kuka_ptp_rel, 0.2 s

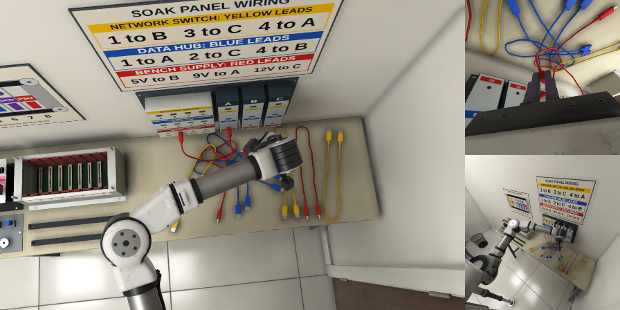R joints -9 108 97 92 91 93 61, 742 -277 134, 30 23 -93, -61 80 0, 11. Torso joints 603. Base. Camera 491 -165 1189, 24 -6 -97, -25 -97 0

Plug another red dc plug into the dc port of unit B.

PTP_REL {A1 -2.82, A2 -0.43, A3 -1.42, A4 2.88, A5 2.56, A6 -5.59, A7 16.36}
GRIP(0.0)
